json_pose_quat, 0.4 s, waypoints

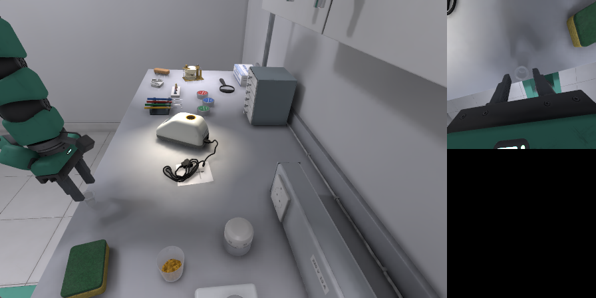R 412 113 61, 18 -2 -98, -7 -100 0, 46. Camera 683 -284 472, 12 79 -60, 99 -11 6
{"arm": {"position": [0.412, 0.113, 0.061], "rotation": [0.005, 0.995, -0.033, 0.089], "gripper": 0.046}}

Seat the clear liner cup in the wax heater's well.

{"arm": {"position": [0.415, 0.113, 0.040], "rotation": [0.005, 0.996, -0.028, 0.088]}}
